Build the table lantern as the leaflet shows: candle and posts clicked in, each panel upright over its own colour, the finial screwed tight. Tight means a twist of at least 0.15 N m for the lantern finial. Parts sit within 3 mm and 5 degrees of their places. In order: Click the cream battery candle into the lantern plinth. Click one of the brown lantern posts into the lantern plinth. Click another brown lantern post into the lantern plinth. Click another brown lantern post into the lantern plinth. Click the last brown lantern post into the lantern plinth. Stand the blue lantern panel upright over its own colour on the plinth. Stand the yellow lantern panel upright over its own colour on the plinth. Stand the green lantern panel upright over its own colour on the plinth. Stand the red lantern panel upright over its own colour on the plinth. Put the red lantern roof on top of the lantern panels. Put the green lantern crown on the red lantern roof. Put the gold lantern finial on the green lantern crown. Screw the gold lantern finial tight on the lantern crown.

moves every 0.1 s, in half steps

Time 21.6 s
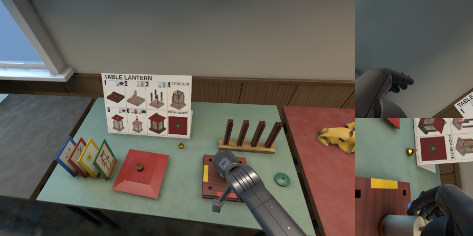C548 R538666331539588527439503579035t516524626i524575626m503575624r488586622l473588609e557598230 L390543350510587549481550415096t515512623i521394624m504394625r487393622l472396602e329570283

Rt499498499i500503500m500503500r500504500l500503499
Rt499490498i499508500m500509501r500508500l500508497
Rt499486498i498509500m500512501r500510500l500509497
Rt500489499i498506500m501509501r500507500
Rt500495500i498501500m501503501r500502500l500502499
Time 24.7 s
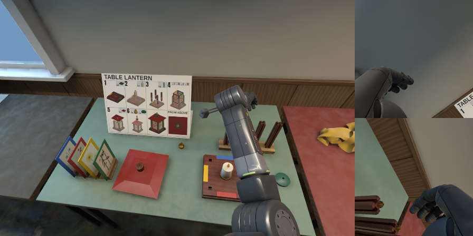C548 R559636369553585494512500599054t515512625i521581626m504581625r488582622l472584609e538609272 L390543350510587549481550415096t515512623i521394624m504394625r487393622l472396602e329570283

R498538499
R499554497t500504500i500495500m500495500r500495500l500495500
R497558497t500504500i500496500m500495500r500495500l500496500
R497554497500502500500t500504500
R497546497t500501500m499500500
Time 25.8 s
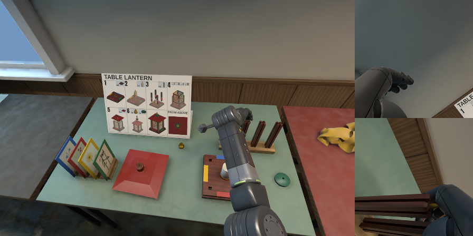C548 R558655369553585493513500599038t515520624i521573626m504573625r488574622l472576609e534615270 L390543350510587549481550415096t515512623i521394624m504394625r487393622l472396602e329570283

Rt501508500i500495500m500495501
Rt500511500i501496500m500495500
Rt502516497i501491498m500492497
Rt502517496i501491498m500492497
Rt503516496i500492498m500492497
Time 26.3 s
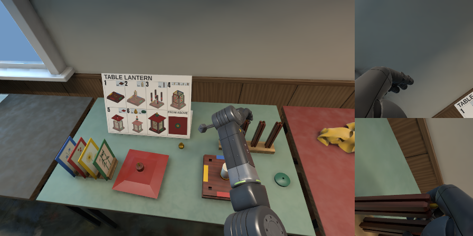C548 R558655369553585493513500599016t517534623i523566625m504565624r488574622l472576609e534615270 L390543350510587549481550415096t515512623i521394624m504394625r487393622l472396602e329570283

Rt502515496i500492498m501492497
Rt501516495
Rt499517495
hold
Rt499517494
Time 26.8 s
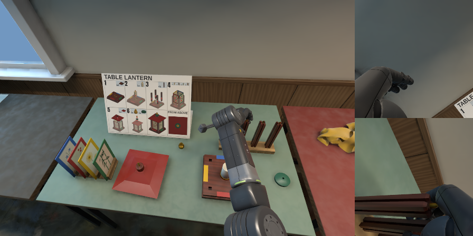C548 R559655369553585493513500599015t516536624i523566625m504566624r488574622l472576609e534615270 L390543350510587549481550415096t515512623i521394624m504394625r487393622l472396602e329570283

hold
hold
R498480499
R498462495
R495450481
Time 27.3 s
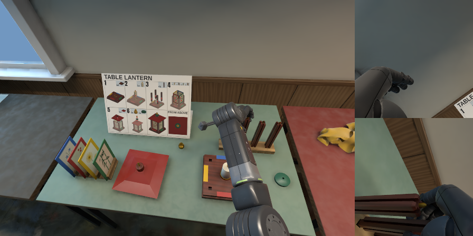C548 R558651369553585493513500599015t516536624i523566625m505566624r488574622l472576609e535614270 L390543350510587549481550415096t515512623i521394624m504394625r487393622l472396602e329570283

R491450464
R487456441499500502500
R483464424
R483474420497500501500
R483486429e539472445
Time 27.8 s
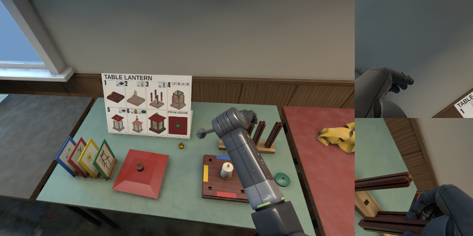C548 R555642352552585493512500599015t516536624i523566625m505566624r488574622l472576609e545610257 L390543350511587549481550415096t515512623i521394624m504394625r487393622l472396602e329570283

R486500445497500501500
R490514460
R494522476
R497522490
R499514497
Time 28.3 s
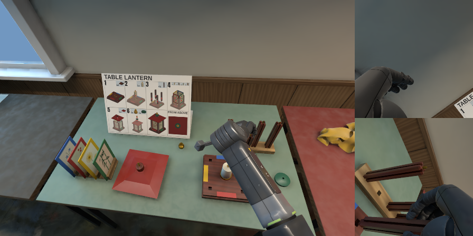C548 R554646345552585493512501599015t516536624i523566625m505566624r488574622l472576609e550607249 L390543350510587549481550415096t515512623i521394624m504394625r487393622l472396602e329570283

hold
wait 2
R497498497
R497504497503504499500
R497506497505506498500
R497506497
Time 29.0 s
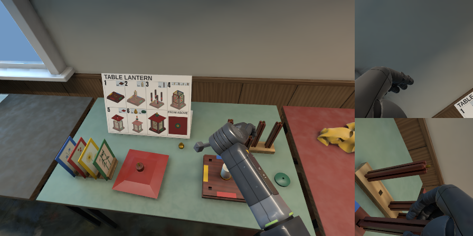C548 R553648344552585493515500599015t516536624i523566625m505566624r488574622l472576609e549609249 L390543350510587549481550415096t515512623i521394624m504394625r487393622l472396602e329570283

R497504497
R499504497
R499506497
R499506497
R498506499
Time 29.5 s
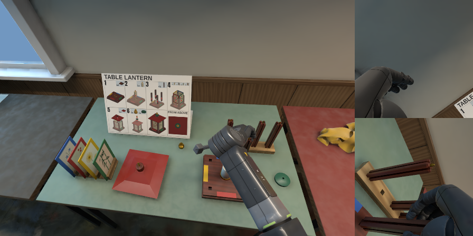C548 R553650344552585493515499599015t516536624i523566625m505566624r488574622l472576609e549610249 L390543350510587549481550415096t515512623i521394624m504394625r487393622l472396602e329570283

R498506499
R497506497
R497508497
R499506497
R499506497
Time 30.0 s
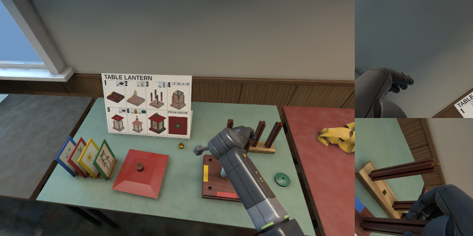C548 R553652344553585493515499599015t515536624i523566625m504566624r488574622l472576609e548611249 L390543350510587549481550415096t515512623i521394624m504394625r487393622l472396602e329570283

R499508497
R498508499
R498498499
R499496497
hold
